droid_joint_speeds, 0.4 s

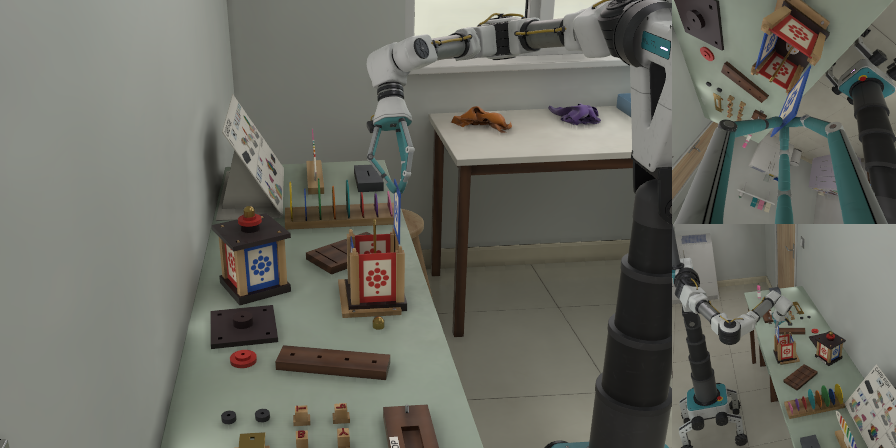R joints 64 64 -67 114 106 -68 -139, 510 -169 269, -1 60 -80, -100 -2 0, 0, tips 0 -8 199, 5 3 199, -4 3 199. Torso joints 501. Base. Camera 708 1389 872, -4 -92 -40, -100 5 -3

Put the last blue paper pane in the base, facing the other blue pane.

[-0.03, -0.01, -0.01, -0.01, -0.02, 0.02, -0.02, 1.00, 0.000, 0.000, 0.000, 0.000, 0.000, 0.000, 0.000, 0.000, 0.000, 0.000, 0.000, 0.000, 0.000]
